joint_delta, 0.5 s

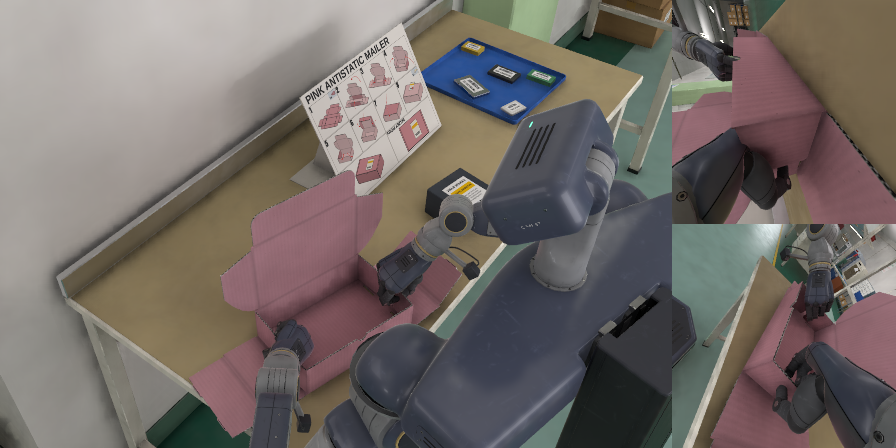R joints 67 54 -101 102 73 -56 -53, 422 -137 41, 20 -4 -98, 14 99 -2, 0, tips 19 35 107, 20 49 106, 6 48 66, -10 43 56, -22 42 51. L joints 74 47 -118 100 40 -17 -63, 493 117 28, 79 3 -61, -4 100 0, 0, tips 14 -36 107, 19 -50 108, 7 -46 60, -10 -43 56, -22 -42 51. Torso joints 595. Base. Camera -273 619 1241, 55 -47 -69, -64 -76 1

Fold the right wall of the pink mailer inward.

R513489491498503511483506t500495500i499506501m500500501r500499500l501500500 L496501495489505508499500t508476482i505519482m500502504r500501500l501500500 B500500500
